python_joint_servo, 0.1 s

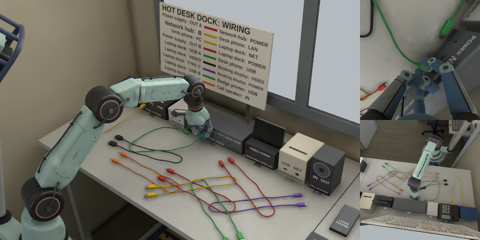R joints 17 29 64 8 66 -19, 617 -163 44, 14 1 -99, 99 0 14, 22, tips 0 29 102, 14 4 148, -13 4 148. Torso joints 41. Base. Camera -504 -1129 1179, 59 56 -58, 65 -75 -7
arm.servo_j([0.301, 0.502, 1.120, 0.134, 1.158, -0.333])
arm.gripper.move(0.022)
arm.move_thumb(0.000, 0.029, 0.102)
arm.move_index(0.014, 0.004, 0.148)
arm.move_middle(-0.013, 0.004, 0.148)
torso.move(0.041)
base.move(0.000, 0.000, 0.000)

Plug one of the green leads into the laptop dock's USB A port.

arm.servo_j([0.301, 0.499, 1.125, 0.135, 1.155, -0.333])
arm.gripper.move(0.008)
arm.move_thumb(0.000, 0.028, 0.102)
arm.move_index(0.001, 0.011, 0.144)
arm.move_middle(-0.003, 0.009, 0.144)
